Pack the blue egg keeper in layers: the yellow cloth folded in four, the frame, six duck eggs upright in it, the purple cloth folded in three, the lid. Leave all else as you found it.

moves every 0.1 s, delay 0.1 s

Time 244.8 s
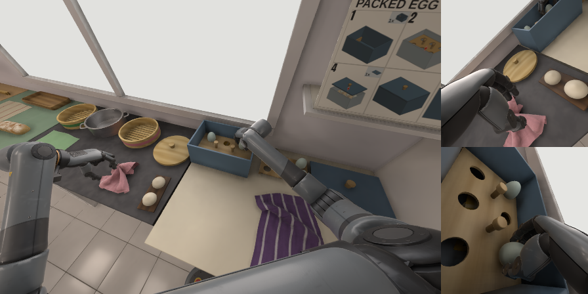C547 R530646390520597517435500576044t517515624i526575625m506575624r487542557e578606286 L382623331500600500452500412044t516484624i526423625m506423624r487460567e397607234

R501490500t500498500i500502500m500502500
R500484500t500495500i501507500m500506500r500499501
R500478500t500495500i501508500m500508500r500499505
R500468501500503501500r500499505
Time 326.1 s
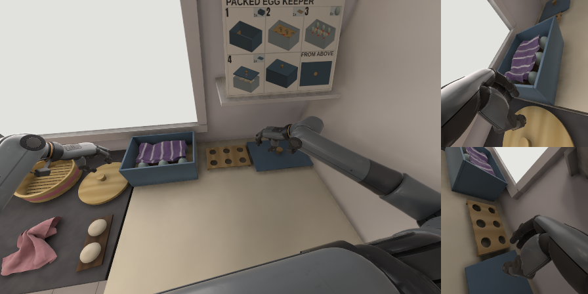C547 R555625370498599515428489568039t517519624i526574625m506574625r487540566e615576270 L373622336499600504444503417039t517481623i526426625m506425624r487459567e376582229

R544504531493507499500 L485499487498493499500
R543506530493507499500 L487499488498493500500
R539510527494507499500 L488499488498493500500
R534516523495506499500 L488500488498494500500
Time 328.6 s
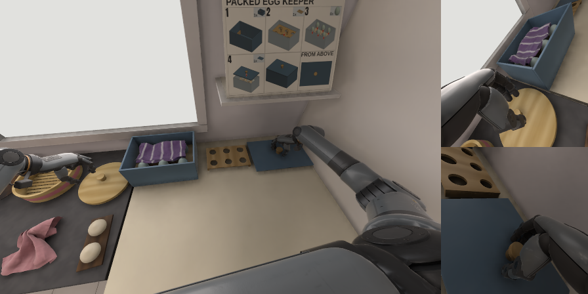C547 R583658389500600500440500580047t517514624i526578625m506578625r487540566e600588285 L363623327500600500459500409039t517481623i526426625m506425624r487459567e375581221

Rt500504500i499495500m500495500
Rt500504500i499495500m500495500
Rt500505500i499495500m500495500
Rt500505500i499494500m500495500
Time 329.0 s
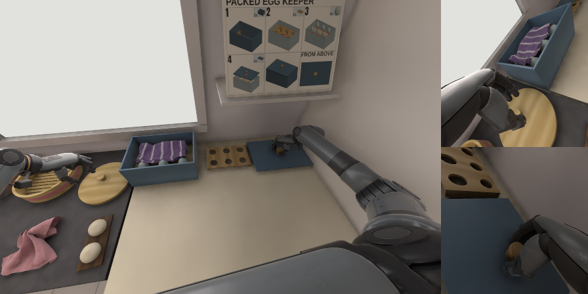C547 R583658389500600500440500580035t517520624i526572625m506571625r487540566e600588285 L363623327500600500459500409039t517481623i526426625m506425624r487459567e375581221

Rt500506500i499494500m500495500
Rt500506500i499494500m500495500
Rt500506500i499494500m500495500
Rt500500499i499494500m500495500
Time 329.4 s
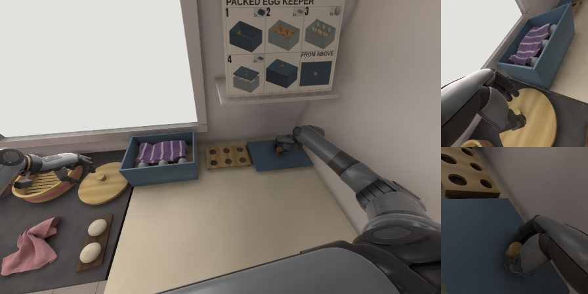C547 R583658389500600500440500580022t517526624i525565625m506565625r487540566e600588285 L363623327500600500459500409039t517481623i526426625m506425624r487459567e375581221

Rt500506498i500497499m500498499
Rt501518495i499492497m500493497r500500498
Rt503530490i499488495m500489494r500500497
Rt503531489i499486495m500487494
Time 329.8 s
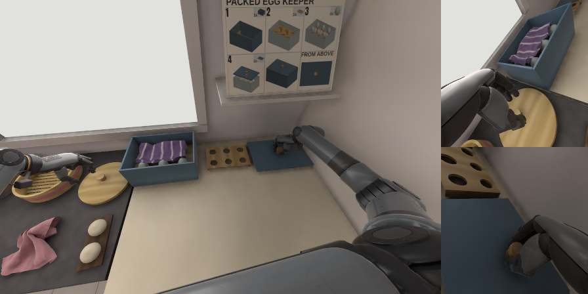C547 R583658389500600500440500580019t517527623i525562625m506563624r487540565e600588285 L363623327500600500459500409039t517481623i526426625m506425624r487459567e375581220

R499498500r500500497
R499488500i499485495r500500497 L499500500
R498475500r500500497
R494461499
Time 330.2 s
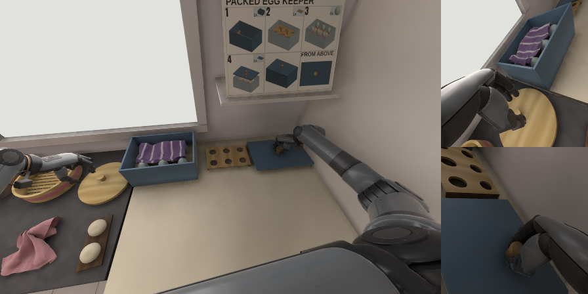C547 R583654388500600500440500580017t516530623i525563625m506564625r487540561e602587283 L363623326500600500459500409039t517481623i526426625m506425624r487459567e375581220

R488451496t504527490i499484494m500485493r500500497e517480493
R479450493
R469456491
R460467489r500501498
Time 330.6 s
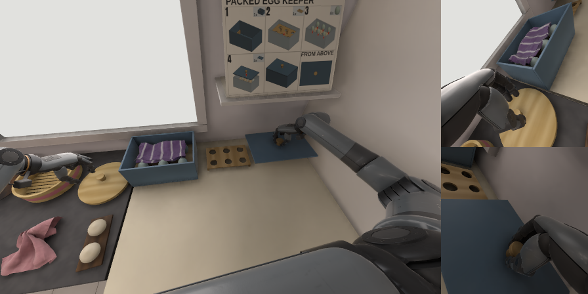C547 R574634386500600500440500580017t517530623i525563625m506564625r487540558e608579281 L363623327500600500459500409039t517481623i526426625m506425624r487459567e375581221

R455475487
R452482486
R451485486r500502499
R450487485
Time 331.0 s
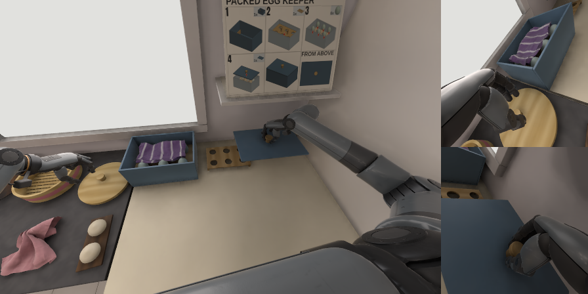C547 R554626380500600500440500580017t517530623i525563625m506564625r487542557e608579281 L363623327500600500459500409039t517481623i526426625m506425624r487459567e375581220

R449488485
R449487485
R450487485
R450487485
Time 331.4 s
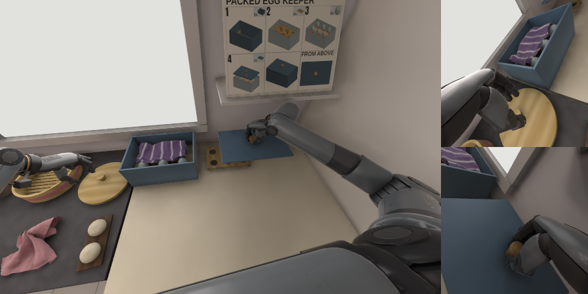C547 R532622374500600500440500580017t517530623i525563625m506564625r486543556e603583286 L363623327500600500459500409039t517481623i526426625m506425624r487459567e375581220

R449487485
R450487485501500500500
R450488485
R450487485
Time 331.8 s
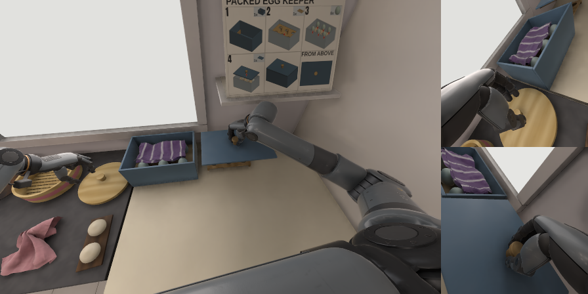C547 R511618368500600500440500580017t517530623i525563625m506564625r486543556e594588293 L363623327500600500459500409039t517481623i526426625m506425624r487459567e375581220

R450487485
R450487484
R450488484
R450488485
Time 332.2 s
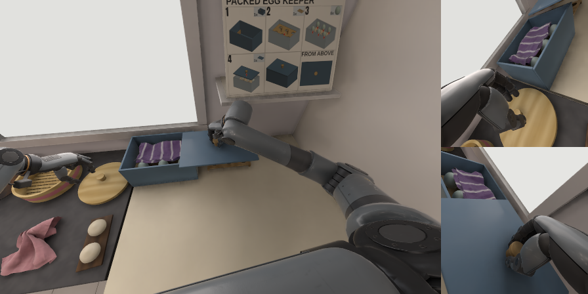C547 R489613362500600500440500580017t517530623i525563625m506564625r486543556e580591301 L363623327500600500459500409039t517481623i526426625m506425624r487459567e375581220

R450487485
R450487484501499500500
R452488485e462495514
R458491487e467494511
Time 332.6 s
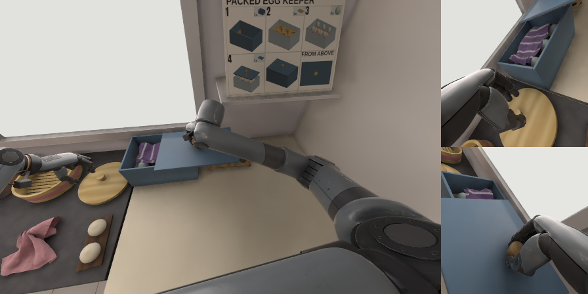C547 R468609356500600500439500579017t517530623i525563625m506564625r486543556e563590308 L363623327500600500459500409039t517481623i526426625m506425624r487459567e376581220

R467494489e473496507
R480504492e484501502
R491511497
R498509499
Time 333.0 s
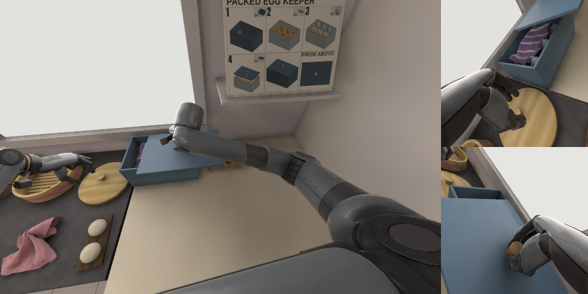C547 R458611353500600500439500579017t517530623i525563625m506564625r486543556e556590309 L363623327501600500459500409039t517481623i526426625m506425624r487459567e376581220

hold
hold
hold
hold
hold
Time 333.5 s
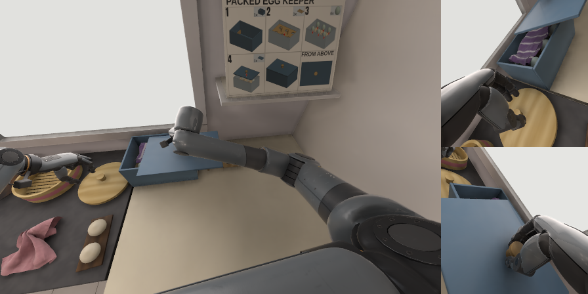C547 R457612353500600500439500579017t517530623i525563625m506564625r486543556e555590309 L363623327500600500459500409039t517481623i526426625m506425624r487459567e376581220

hold
R502497499
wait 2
R500498500
Rt503526491m500485492
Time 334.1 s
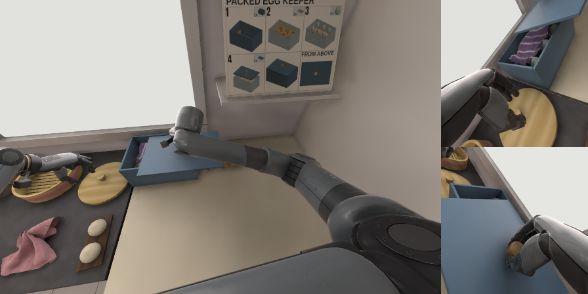C547 R458612353500600500439500579017t517530623i525563625m506564625r486543556e556590309 L363623327500600500459500409039t517481623i526426625m506425624r487459567e376581220

R495498502
R486499506501500500500
R477500510
R470500513501499500500
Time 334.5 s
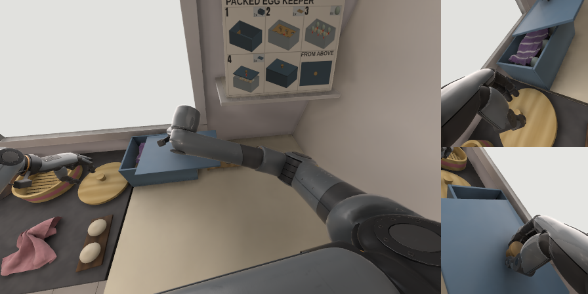C547 R452612356500600500439500579017t517530623i525563625m506564624r486543556e550589310 L363623327500600500459500409039t517481623i526426625m506425624r487459567e375581220

R467500514
R467500514501499501500
R468500515502499501500
R468500515
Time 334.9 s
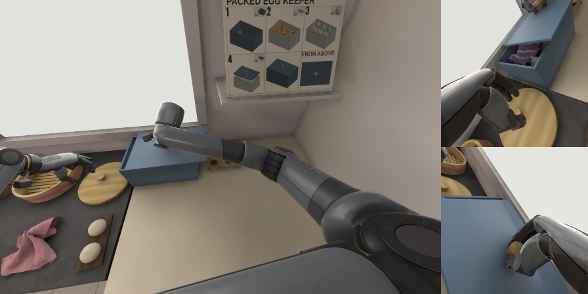C547 R440613361500600501438499579017t517530623i525563625m506564624r486543556e540586311 L363623327500600500459500409039t517481623i526426625m506425624r487459567e376581220

R469500514
R472502512501500501500
R480506509502499501500
R490512504 L501499499
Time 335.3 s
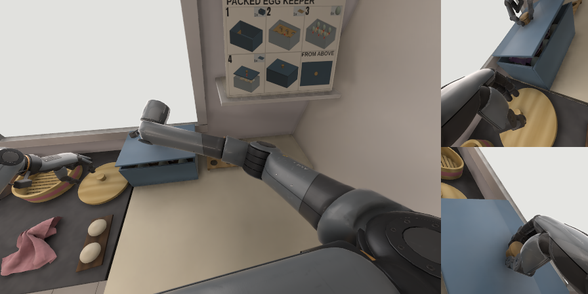C547 R427615367499600502438498578017t517530623i525563625m506564624r486543556e526580311 L363623327500600500459500409039t517481623i526426625m506425624r487459567e376581220

R498514501
R501512500
R501509500
R500508499
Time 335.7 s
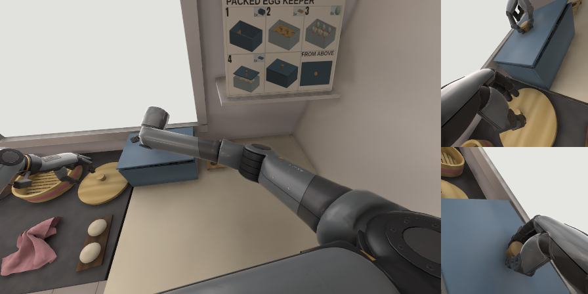C547 R426622368499600503437497578017t517530623i525563625m506564624r486543556e523581309 L363623326500600500459500409039t517481623i526426625m506425624r487459567e375581220

R500506499
hold
hold
hold
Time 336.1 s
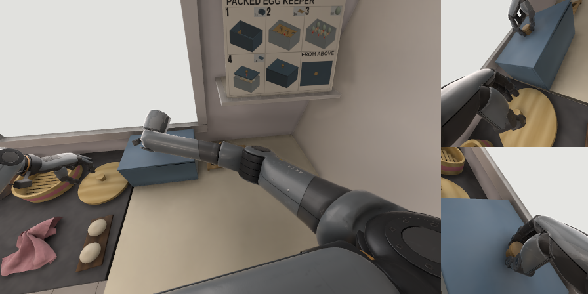C547 R426624368499600503437497578017t517530623i525563625m506564624r486543556e523582309 L363623326500600500459500409039t517481623i526426625m506425624r487459567e376581220

R500500499
R500501499
hold
R501499500
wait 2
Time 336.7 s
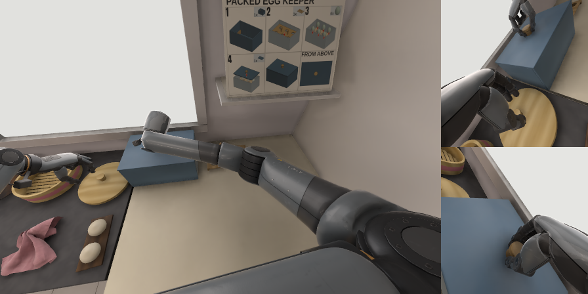C547 R426624368499600503437497578017t517530623i525563625m506564624r486543556e523582309 L363623327500600500459500409039t517481623i526426625m506425624r487459567e376581220

R500501500
R500502500
R500503500
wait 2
Rt501513496i499491497m500492496
Rt500501500i500499500m500499500
R500501500t500499500i500501500m500501500
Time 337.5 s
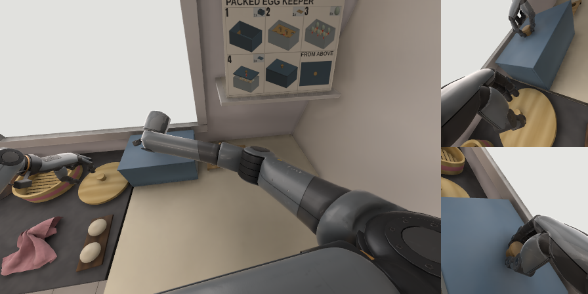C547 R425624368499600503437497578020t517528623i525564625m506565625r486543556e522582309 L363623327500600500459500409039t517481623i526426625m506425624r487459567e375581221

Rt500498500i500502500m500502500
R501500500t500498500i500502500
R501497500t500498500i500503500m500502500
R501487500t500491501i501509500m500508500r500498504e503494505
R502476498t500485500i501514500m500513500r500497506e505491507
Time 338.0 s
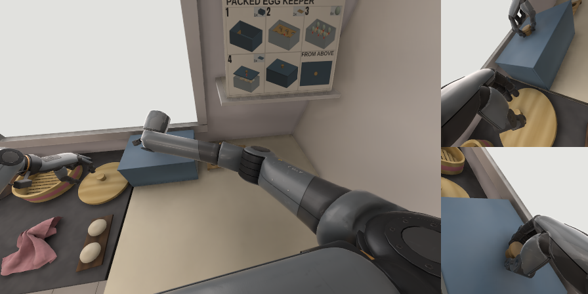C547 R426622368499600503437497578029t517524623i526569625m506569625r486543557e523581309 L363623327500600500459500409039t517481623i526426625m506425624r487459567e376581220

R509467491t500478500i502516500m500515500r500498507e513495508
R518464483t500486500i501513500m500513500r500499506e523499509
R526468476t500495500r500500504e531500510
R529473473i500502500m500503500r500500503e532502507
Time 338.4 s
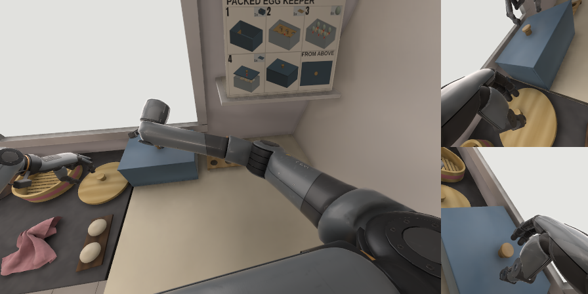C547 R432608362498600504437496578064t517505624i527586625m506586625r487540565e532580313 L363623327501600500459500409039t517481623i526426625m506425624r487459567e376581221

R525480476499500500500e525504503
R517486483e516504501
R508493491e508501501
R502498497
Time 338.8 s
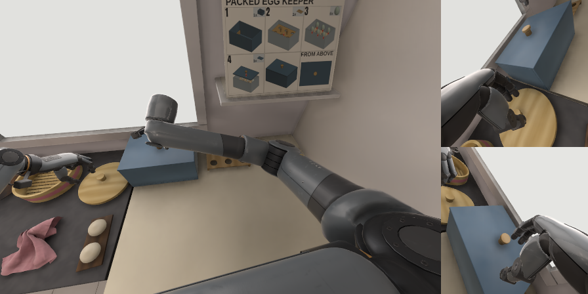C547 R440602354498600503437496578063t517507624i527586625m506586625r487540567e540582314 L363623327500600500459500409039t517481623i526426625m506425624r487459567e375581221

hold
hold
hold
hold
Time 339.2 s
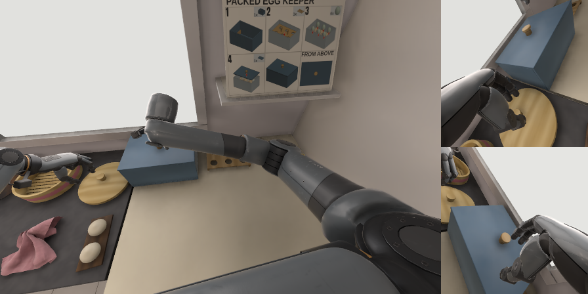C547 R440602354499600503437497578063t517507624i527586625m506586625r487540567e540581314 L363623327500600500459500409039t517481623i526426625m506425624r487459567e375581220

hold
hold
hold
hold
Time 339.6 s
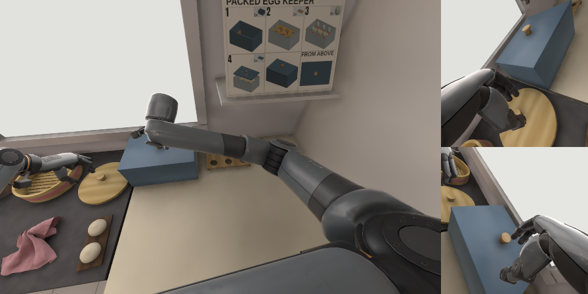C547 R440602354499600503437497578063t517507624i527586625m506586625r487540567e540581314 L363623327500600500459500409039t517481623i526426625m506425624r487459567e376581220

hold
hold
hold
hold
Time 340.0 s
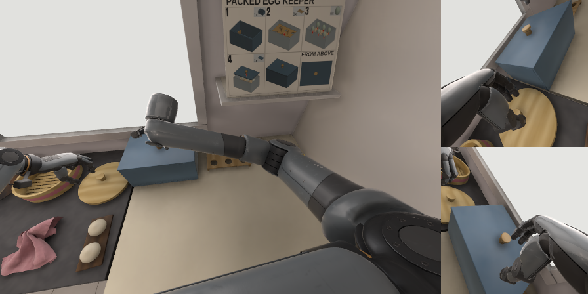C547 R440602354499600503437497578063t517507624i527586625m506586625r487540567e540581314 L363623327500600500459500409039t517481623i526426625m506425624r487459567e376581220

done
